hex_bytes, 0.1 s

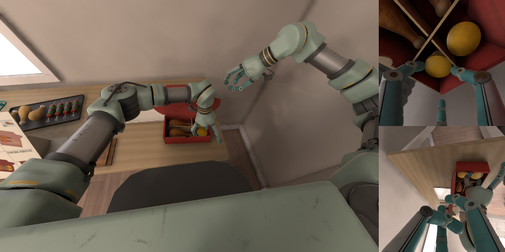R 175 369 470, -53 82 22, -50 -10 -86, 23, tips 0 28 102, 13 8 147, -14 7 146. L 82 569 343, 11 98 -14, 23 11 97, 88, tips 0 29 146, 41 -22 146, -70 -41 146. Base. Head -8 56. Camera 628, 0 83 56, 100 0 0

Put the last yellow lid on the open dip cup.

800800800800800800D6880080E7F880080080080080080080C7FF7FB8008008007C2800800800800800800800800800800800800800800
